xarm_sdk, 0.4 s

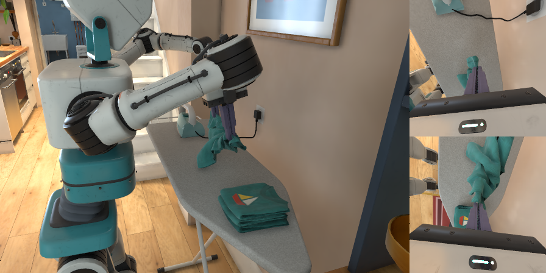R 439 -45 1081, 20 1 -98, 98 9 20, 3. L 476 202 1073, 22 0 -98, 97 -9 22, 3. Base. Camera 85 -860 1434, 29 88 -38, 95 -30 2
right.set_servo_cartesian([438.8, -45.2, 1080.5, 168.3, 0.5, 95.0])
right.set_gripper_position(22)
left.set_servo_cartesian([475.6, 201.6, 1073.1, 167.6, -1.2, 85.2])
left.set_gripper_position(20)
base.move(0.0, 0.0, 0.0)

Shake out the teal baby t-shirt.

right.set_servo_cartesian([451.8, -43.7, 1136.0, 161.5, 0.4, 93.5])
right.set_gripper_position(9)
left.set_servo_cartesian([473.8, 205.7, 1131.2, 161.1, -1.2, 87.2])
left.set_gripper_position(7)
